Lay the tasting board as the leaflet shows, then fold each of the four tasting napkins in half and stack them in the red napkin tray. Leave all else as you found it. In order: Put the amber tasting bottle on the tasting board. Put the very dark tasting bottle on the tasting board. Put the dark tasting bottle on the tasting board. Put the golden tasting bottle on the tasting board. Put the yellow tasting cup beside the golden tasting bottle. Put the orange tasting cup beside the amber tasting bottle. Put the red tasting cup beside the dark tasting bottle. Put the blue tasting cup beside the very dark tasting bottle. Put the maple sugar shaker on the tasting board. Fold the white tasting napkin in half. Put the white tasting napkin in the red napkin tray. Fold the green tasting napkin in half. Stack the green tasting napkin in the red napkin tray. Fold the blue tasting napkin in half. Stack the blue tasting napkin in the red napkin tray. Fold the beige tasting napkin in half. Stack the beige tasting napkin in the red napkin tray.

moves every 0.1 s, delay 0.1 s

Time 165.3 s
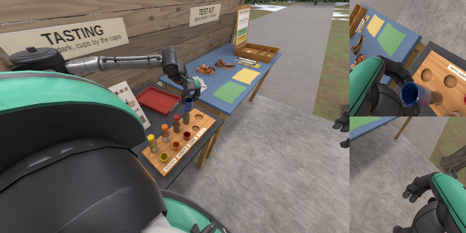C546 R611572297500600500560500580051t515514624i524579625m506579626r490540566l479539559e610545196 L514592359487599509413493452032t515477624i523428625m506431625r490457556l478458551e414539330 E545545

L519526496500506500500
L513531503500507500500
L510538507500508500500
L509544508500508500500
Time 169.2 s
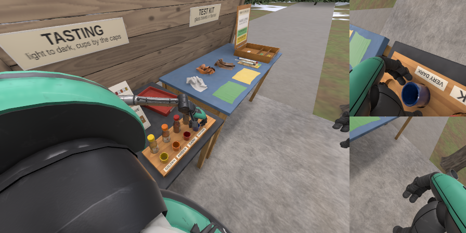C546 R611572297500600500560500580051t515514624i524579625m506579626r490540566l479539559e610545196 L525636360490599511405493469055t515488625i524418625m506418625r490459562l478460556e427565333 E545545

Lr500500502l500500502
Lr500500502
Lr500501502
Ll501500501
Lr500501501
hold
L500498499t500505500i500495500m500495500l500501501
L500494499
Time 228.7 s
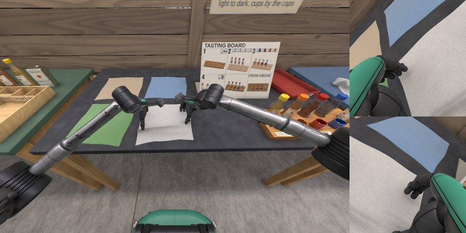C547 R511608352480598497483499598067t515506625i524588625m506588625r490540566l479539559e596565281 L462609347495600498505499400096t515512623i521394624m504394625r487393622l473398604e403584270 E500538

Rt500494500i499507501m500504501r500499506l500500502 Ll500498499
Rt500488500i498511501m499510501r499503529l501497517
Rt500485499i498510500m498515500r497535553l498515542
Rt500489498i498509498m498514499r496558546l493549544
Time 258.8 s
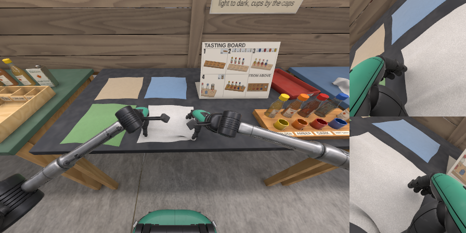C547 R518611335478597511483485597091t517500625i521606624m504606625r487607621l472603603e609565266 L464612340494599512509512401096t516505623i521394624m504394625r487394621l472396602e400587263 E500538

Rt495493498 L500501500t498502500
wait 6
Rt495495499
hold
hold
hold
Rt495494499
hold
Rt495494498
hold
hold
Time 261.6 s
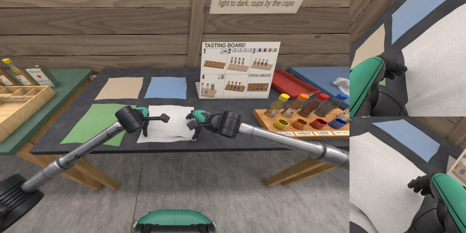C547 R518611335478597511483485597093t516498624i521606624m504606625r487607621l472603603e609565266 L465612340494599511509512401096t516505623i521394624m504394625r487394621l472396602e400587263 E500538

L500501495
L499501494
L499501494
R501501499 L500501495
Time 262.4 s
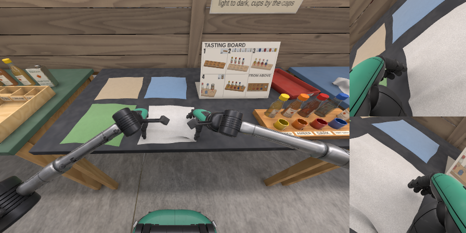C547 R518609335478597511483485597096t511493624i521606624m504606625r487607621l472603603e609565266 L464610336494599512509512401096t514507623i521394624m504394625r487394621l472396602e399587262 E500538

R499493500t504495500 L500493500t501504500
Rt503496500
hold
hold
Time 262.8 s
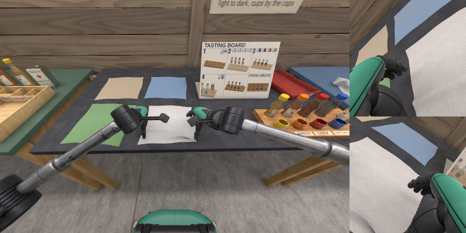C547 R518606335478597511483485597096t515488623i521606624m504606625r487607621l472603603e610564267 L464608336494599512509512401096t515512623i521394624m504394625r487394621l472396602e399586263 E500538

R500499500
R500499503500501501500 L500499504500501500500
R501499510499503502500 L501498510499502500500
R501500515498504504500 L502498516499504500500
R500500518498505505500 L502499520499505500500
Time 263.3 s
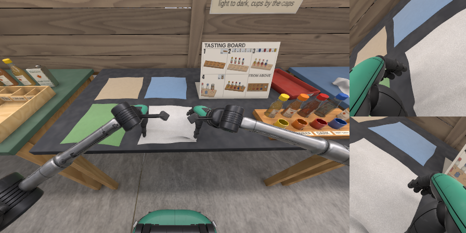C547 R518606337476597511486486598096t515488623i521606624m504606625r487607621l472603603e609564267 L465607339494599511507512401096t515512623i521394624m504394625r487394621l472396602e400586264 E500538

R501501520498505505500 L503501521499506500500
R501502520498505505500 L503502521499506500500
R501504519498505504500 L502503519499506500500e503494509
R501505516498505504500 L502503518499505499500
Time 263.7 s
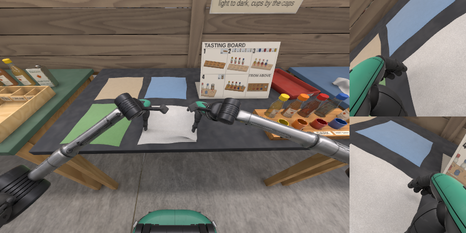C547 R518607346470595509494488599096t515488623i521606624m504606625r487607621l472603603e607565270 L466608348495599510498509400096t515512623i521394624m504394625r487394621l472396602e402585268 E500538

R500503511499504503500 L501503513500503499500
R500502505 L500501506500502500500
hold
L500499499
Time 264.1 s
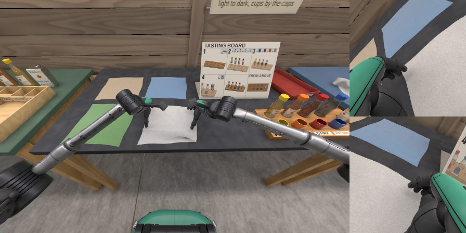C547 R518609350467594509498490599096t515488623i521606624m504606625r487607621l472603603e605566271 L466609353495600509493508401096t515512623i521394624m504394625r487394621l472396602e403584270 E500538

hold
hold
Li501500500
Lr500515502l501505503
Li502500500m501499500r501546492l503528507
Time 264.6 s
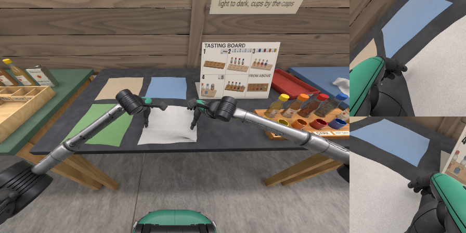C547 R518609350467594509498489599096t515488623i521606624m504606625r487607621l472603603e605567271 L466609353495599509493509401096t515512623i521394624m504394625r487394621l472396602e403584270 E500538

Li502500500m502499500r502563463l507558492
Lr503546447l507558462
Lm501500500r501516459l503533454
Lr501502483l500506469
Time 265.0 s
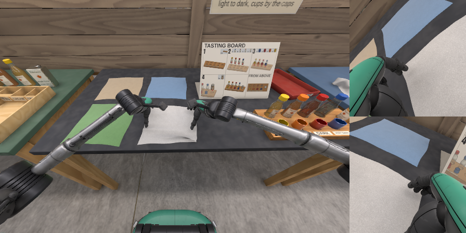C547 R518609350467594509498489599096t515488623i521606624m504606625r487607621l472603603e605567271 L466609352495599509493509401096t515512623i523394624m506393625r490460578l478461581e403584270 E500538

Lr500500498l500498490
Lr500500498l501500496
Lr500500496l501500497
Rr500497501 Lr500500498
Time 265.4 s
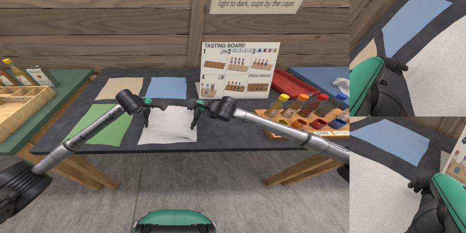C547 R518609350467594509498489599096t515488623i521606624m504606625r487607621l472603603e605567271 L466609353495599509493509401096t515512623i523394624m506393625r490460569l479461561e403584270 E500538

Ri501500500r500478500l501491504 Lr500500498
Ri502500500m501500500r501443483l504462504
Rm502500500r502440457l507440482
Rr503461450l505450457
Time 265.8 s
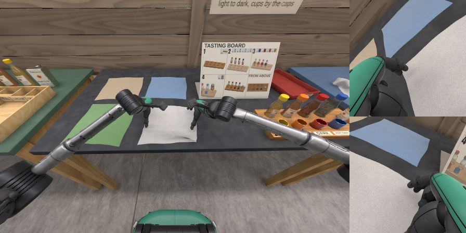C547 R518609350467594509498489599096t515488623i523605624m505606625r487563614l475575610e605567271 L466609353495599509493509401096t515512623i523394624m506393625r490460567l479461560e403584270 E500538

Rr502489464l503477457
Rl500498475
Rl500501491
Rr500500498l500501496
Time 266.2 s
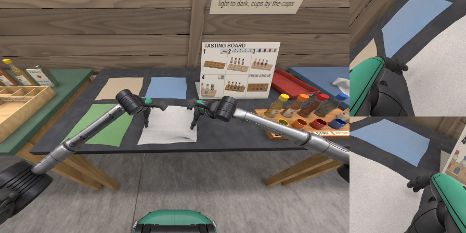C547 R518609350467594509498489599096t515488623i523605624m506606625r490540568l478539563e605567271 L466609353495599509493509401096t515512623i523394624m506393625r490460566l479461560e403584270 E500538

Rl501500498
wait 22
R500503500 L500504501
R500507500 L500507501
R500508500 L500508501
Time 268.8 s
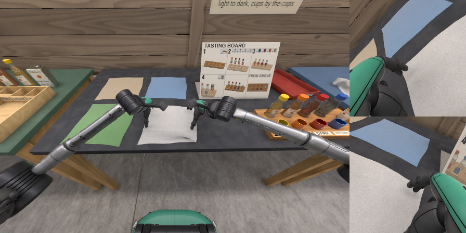C547 R518609350467594510498489599096t515488623i523605624m506606625r490540566l479539560e605567271 L466610353495599509493509401096t515512623i523394624m506393625r490460566l479461560e403584270 E500538

R500506500 L500506501
R500503500 L500504500
R500502499 L500502500
hold
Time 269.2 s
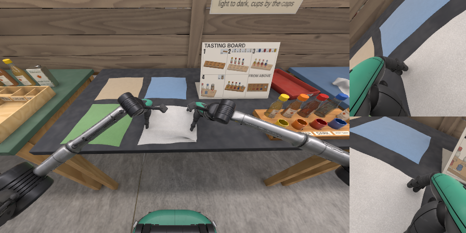C547 R518612350467594509498489599096t515488623i523605624m506606625r490540566l479539560e604568271 L466613353495599509493508401096t515512623i523394624m506393625r490460566l479461560e403585269 E500538

hold
R500501500
Lt500501500
Rt500499500
hold
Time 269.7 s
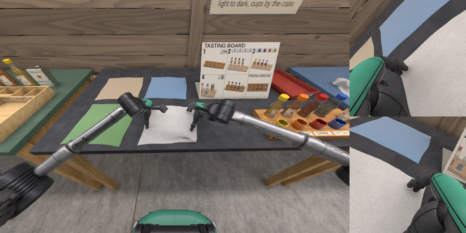C547 R518612350467594509498490599096t515488623i523605624m506606625r490540566l479539560e604568271 L466613353495600509493508401096t515512623i523394624m506393625r490460566l479461560e404584270 E500538

R500501501 L500501500
R500501503t500498500 L500501502
R500500504 L500501504
R500500506 L500501506
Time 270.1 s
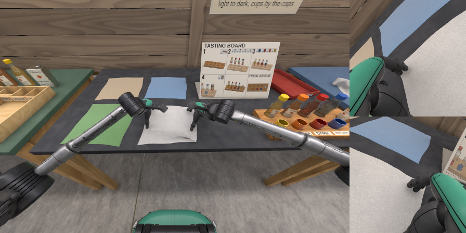C547 R519612351467594509498490599096t515486622i523605624m506606625r490540566l479539560e604568271 L466613354495600508493508401096t515513623i523394624m506393625r490460566l479461560e404585270 E500538

R500500507 L500500506
R500500506t500501501 L500500506t500498501
R500500506 L500500506t500497501
R500500506t499502501 L500500506
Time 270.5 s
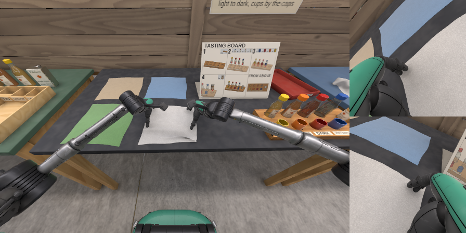C547 R519612353467594509498490599096t516486622i523605624m506606625r490540566l479539560e603568272 L467613356495600509493508401096t515514622i523394624m506393625r490460566l479461560e405584271 E500538

R500500506t499503501 L500500506t500497501
R500500506 L501500506
R501500506 L501500506t500496501
Rt499503501
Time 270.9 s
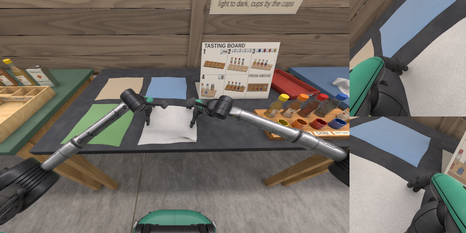C547 R519612356467594509498490599096t515486623i523605624m506606625r490540566l479539560e602568274 L467613359495600509493508401096t515513623i523394624m506393625r490460566l479461560e406584272 E500538

Rt499504501 Lt500497501
hold
hold
hold
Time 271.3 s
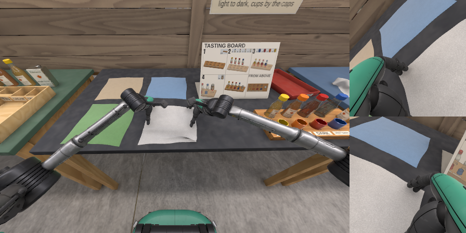C547 R519612356467594509498490599096t515489623i523605624m506606625r490540566l479539560e602568274 L467613359495600509493508401096t515511623i523394624m506393625r490460566l479461560e407584273 E500538

Lt500499500
Rt499501500
hold
hold
Rt499501500 Lt500499500
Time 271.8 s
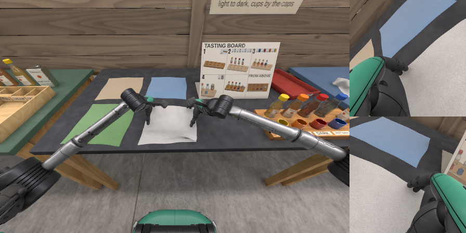C547 R519612356467594509498490599096t515489623i523605624m506606625r490540566l479539560e602568274 L467613359495600509493508401096t515512623i523394624m506393625r490460566l479461560e407584273 E500538

Rt499501499
Rt499502500
R499500499t499504500 L500500499t501500500
R499500497 L500500497
R500501496t500503501 L499500496t501499499
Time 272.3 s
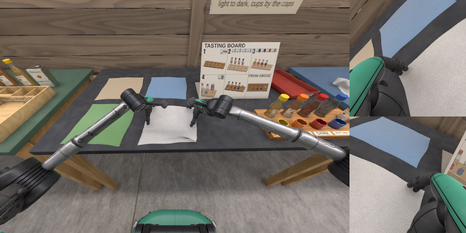C547 R519612356467594509498490599096t514490622i523605624m506606625r490540566l479539560e602568274 L467613359495599509493508401096t515511623i523394624m506393625r490460566l479461560e406584273 E500538

R500501495t501502501 L499500495t501498500
R500501495 L500500495t500498500
R499501494t501499500 L500500496
L500500497
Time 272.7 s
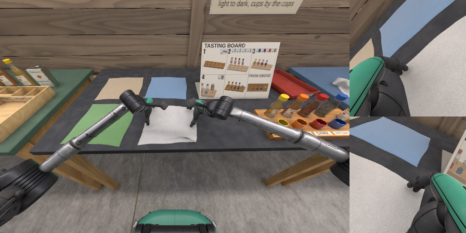C547 R519612354468594509498489599096t515494624i523605624m506606625r490540566l479539560e603568273 L467613357495599509493509401096t515508623i523394624m506393625r490460566l479461560e405584271 E500538

Rt501498499
Lt501501500
hold
R500501499t501498500
